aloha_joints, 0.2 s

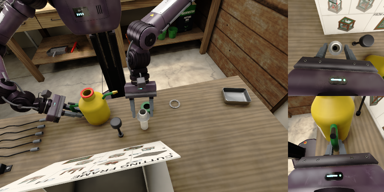R joints 33 54 -47 94 -61 17 -155, 458 -128 824, 3 79 -61, 100 -3 0, 16. L joints 99 43 -112 106 -54 -23 -40, 570 147 892, 50 -8 -86, -15 -99 0, 56. Torso joints 699. Base. Camera 891 125 1375, -64 7 -76, 18 98 -6
[1.729, 0.746, -1.961, 1.853, -0.935, -0.394, -0.694, 0.51, 0.567, 0.946, -0.814, 1.649, -1.063, 0.298, -2.701, 0.14, 0.699, 0.000, 0.000, 0.000]

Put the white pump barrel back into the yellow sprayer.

[1.729, 0.745, -1.960, 1.853, -0.936, -0.393, -0.693, 0.15, 0.566, 0.947, -0.813, 1.651, -1.061, 0.297, -2.702, 0.00, 0.699, 0.000, 0.000, 0.000]
